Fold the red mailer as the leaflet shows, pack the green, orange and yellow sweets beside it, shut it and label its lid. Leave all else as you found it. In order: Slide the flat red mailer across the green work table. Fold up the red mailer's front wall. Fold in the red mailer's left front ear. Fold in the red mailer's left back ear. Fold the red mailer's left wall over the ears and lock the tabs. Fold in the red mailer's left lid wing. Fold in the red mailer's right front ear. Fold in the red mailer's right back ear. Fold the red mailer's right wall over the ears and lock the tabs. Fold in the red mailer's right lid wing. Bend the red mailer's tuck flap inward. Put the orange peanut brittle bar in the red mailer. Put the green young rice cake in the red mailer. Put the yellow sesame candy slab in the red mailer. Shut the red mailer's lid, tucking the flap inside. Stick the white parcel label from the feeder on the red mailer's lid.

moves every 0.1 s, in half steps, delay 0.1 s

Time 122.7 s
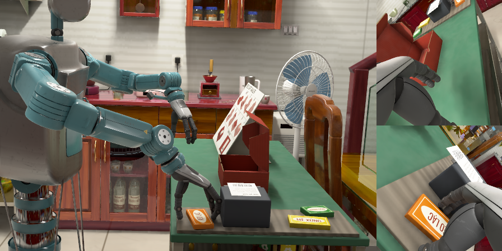C511 R509621578502600492598500518073t515510625i521601626m504595625e426548542 L497601720500600500440500580090t515506624i521400625m504401625e435561792

hold
Rt500502500
hold
Rt500502500
Rt500502500
hold
Rt500502500
hold
hold
Rt500502500
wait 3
Rt500501500
Rt500499499i500499500m500499500
Rt500503499i500496501m500498500
Rt500508499i500493502m500496500
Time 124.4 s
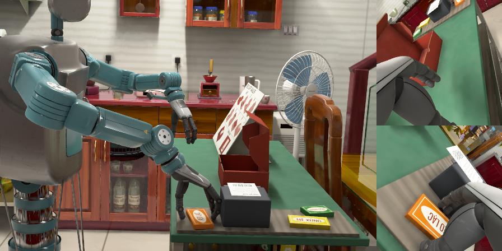C511 R509621578502600492598500518067t515515624i521600626m504594625e426548542 L497601720500600500440500580090t515506624i521400625m504401625e435561792

Rt500510499i500492501m500496500
Rm500496500
Rt500506499i500495499m500496499
Rt500505499i500496499m500495499
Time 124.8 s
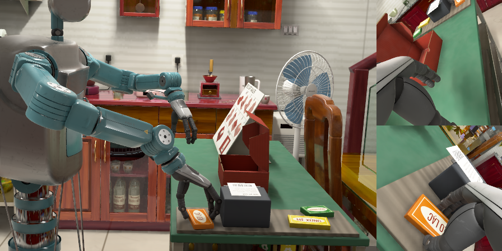C511 R509621578502600492598500518052t516524623i521591627m504590625e426548542 L497601720500600500440500580090t515506624i521400625m504401625e435561792

Rm500495500
Rt500505499i500496500m500495500
R494500500t500506499m500495500
R492500500
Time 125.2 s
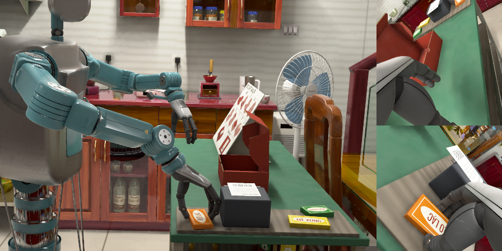C511 R509621578502600492598500518048t516525623i521588626m504588625e426548542 L497601720500600500440500580090t515506624i521400625m504401625e435561792

R490500498t500507499
hold
Ri500497500m500495500
Ri500496500
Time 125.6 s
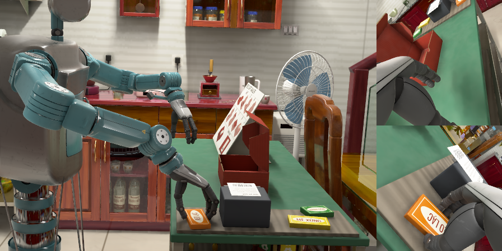C511 R508621578501600492598500518048t516525623i521588626m504588625e425547542 L497601720500600500440500580090t515506624i521400625m504401625e435561792

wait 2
R496466501
R494432505
R498414515
R502418531
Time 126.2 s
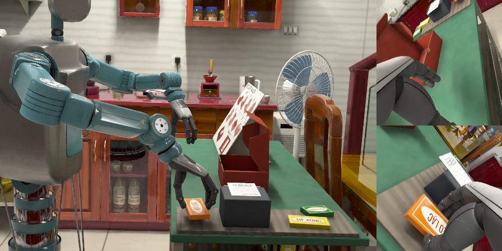C511 R507612579502600492598500518048t516525624i521588626m504588625e423545541 L497601720500600500440500580090t515506624i521400625m504401625e435561792

R513438564
R523460596499502499500e567490531
R531478613
R532486615499504499500
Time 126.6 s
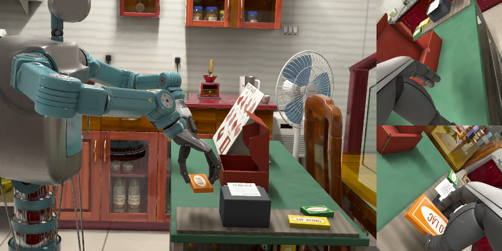C511 R510601594502600491599499517048t516525624i521588626m504588625e430542544 L497602720500600500440500580090t515506624i521400625m504401625e435561792

R531492616501504499500
R531494616
R534498616500502497500e576506579
R535502615500502497500e572504586
